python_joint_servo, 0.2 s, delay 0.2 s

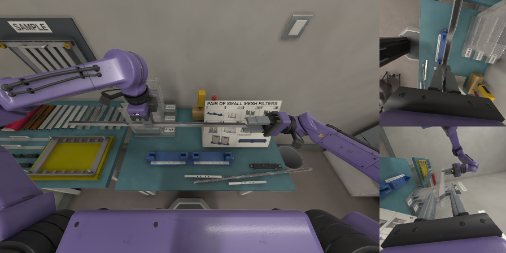R joints 124 92 42 116 20 -77 8, 397 -216 1069, 0 100 0, 0 0 100, 36. L joints 120 50 80 120 -30 -113 16, 400 148 1075, 0 1 -100, 100 -1 0, 10. Torso joints 744. Base. Head 0 55. Camera 122 -1 1449, 57 0 -82, 0 -100 0
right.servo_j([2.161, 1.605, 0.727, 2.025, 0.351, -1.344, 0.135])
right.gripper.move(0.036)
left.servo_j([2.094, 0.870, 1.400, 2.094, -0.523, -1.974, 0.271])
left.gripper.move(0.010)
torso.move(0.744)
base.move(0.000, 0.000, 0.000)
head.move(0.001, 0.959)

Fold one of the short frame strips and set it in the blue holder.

right.servo_j([2.141, 1.485, 0.707, 2.120, 0.387, -1.131, -0.031])
left.gripper.move(0.000)
head.move(0.000, 0.959)
